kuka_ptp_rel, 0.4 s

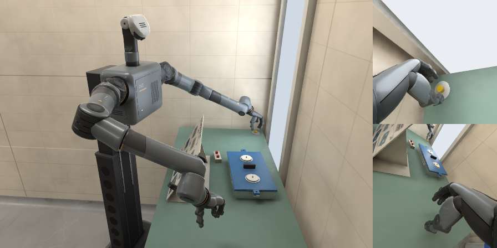R joints 60 82 -81 91 133 -45 -70, 546 -345 139, 0 1 -100, 39 92 1, 58, tips 16 9 123, 27 83 125, 6 84 124, -13 40 66. L joints 20 60 -32 51 43 -36 51, 544 695 43, 0 0 -100, -68 -73 0, 43, tips 17 -17 124, 26 -77 125, 6 -77 125, -13 -41 67. Torso joints 799. Base. Camera 759 -1022 810, -36 84 -40, 92 39 -1

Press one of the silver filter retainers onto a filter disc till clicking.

R: GRIP(57.6)
L: PTP_REL {A1 1.65, A2 -2.70, A3 -1.07, A4 -4.68, A5 -0.20, A6 2.31, A7 -1.23}
L: GRIP(30.1)
L: SET_thumb({thumb_x 0.1, thumb_y -6.7, thumb_z 0.0})
L: SET_index({index_x -1.2, index_y 8.7, index_z 0.3})
L: SET_middle({middle_x 0.0, middle_y 7.7, middle_z 0.0})
